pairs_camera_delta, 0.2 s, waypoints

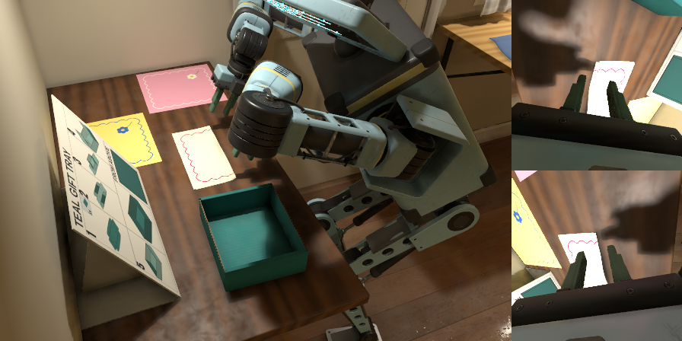R -103 -175 1368, -44 77 46, 84 16 53, 34. L -30 -44 1213, -44 77 46, -84 -16 -52, 34. Base. Camera 823, 2 -76 -65

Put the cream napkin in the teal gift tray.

R: position x=-1 y=-11 z=-10 rotation rx=+2.1 ry=+3.4 rz=-3.9 | L: position x=-1 y=-10 z=-9 rotation rx=+1.6 ry=+3.4 rz=-4.0 | base forward=+0 left=+0 turn_left=+0.0
